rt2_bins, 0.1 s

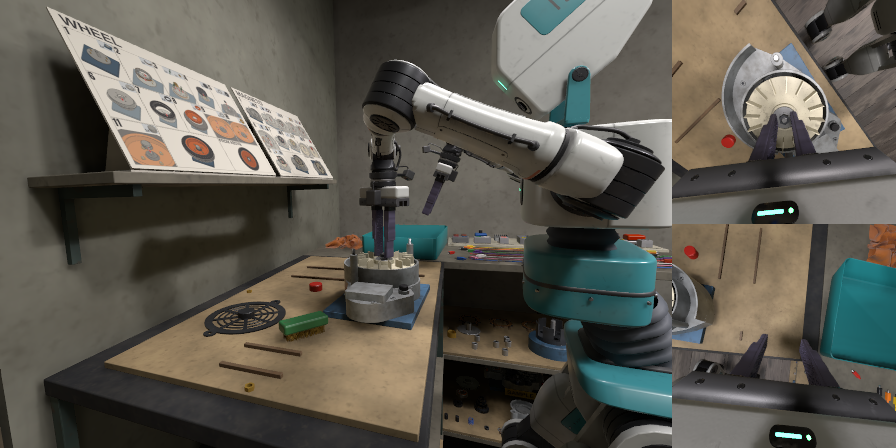R 428 -320 1064, 38 5 -93, 14 -99 0, 60. L 447 56 987, 0 0 -100, -93 38 -1, 24. Base. Camera 154 806 1153, 50 -86 -11, -87 -50 -3

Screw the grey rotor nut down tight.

0 128 128 128 128 128 128 135 128 128 128 128 128 129 255 128 128 128
